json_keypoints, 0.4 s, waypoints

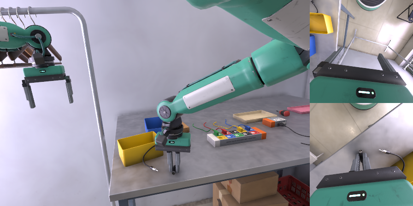R 441 -421 13, -1 1 -100, 51 86 0, 11. L 619 -52 257, 0 0 -100, 0 100 0, 110. Camera -44 -242 374, 94 -25 -25, -28 -96 -8
{"right": {"points": [441.8, -422.3, 132.8, 432.8, -434.4, 12.8, 448.4, -407.9, 12.9]}, "left": {"points": [619.0, -51.8, 376.8, 618.7, 13.4, 256.9, 618.9, -116.6, 256.6]}}

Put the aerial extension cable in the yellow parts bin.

{"right": {"points": [412.6, -370.4, 275.9, 405.6, -377.0, 155.9, 418.0, -360.3, 156.0]}, "left": {"points": [618.8, -51.8, 376.8, 618.6, 13.3, 256.9, 618.7, -116.7, 256.8]}}
